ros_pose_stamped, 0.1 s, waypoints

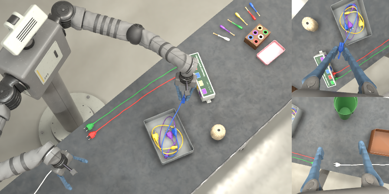R 461 -380 244, 34 0 -94, 0 -100 0, 124. L 726 201 210, 10 -22 -97, -95 -32 -2, 16. Camera 974 -544 2145, -20 32 -93, 88 47 -3
right_pose: {position: {x: 0.4612, y: -0.3797, z: 0.2442}, orientation: {x: -0.985, y: -0.001, z: -0.171, w: 0.000}}
right_gripper: {position: 0.1240}
left_pose: {position: {x: 0.7260, y: 0.2015, z: 0.2102}, orientation: {x: 0.805, y: -0.581, z: 0.107, w: 0.062}}
left_gripper: {position: 0.0163}

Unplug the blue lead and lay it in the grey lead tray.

right_pose: {position: {x: 0.4612, y: -0.3792, z: 0.2436}, orientation: {x: -0.985, y: -0.004, z: -0.171, w: 0.002}}
left_pose: {position: {x: 0.8168, y: 0.1261, z: 0.1440}, orientation: {x: 0.776, y: -0.595, z: 0.179, w: -0.103}}
left_gripper: {position: 0.0084}
